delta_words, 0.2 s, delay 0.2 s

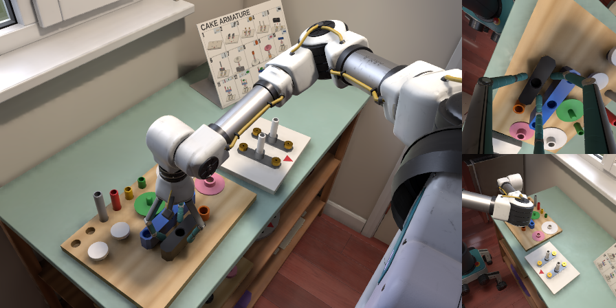R -77 772 539, 1 100 0, -84 1 55, 57, tips 0 -35 199, 30 18 199, -30 18 199. Base. Camera 830, 5 69 73, 100 -7 0

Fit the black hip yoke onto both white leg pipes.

R down 1 tipaway 0 close 12t500506500i496498500m504498500
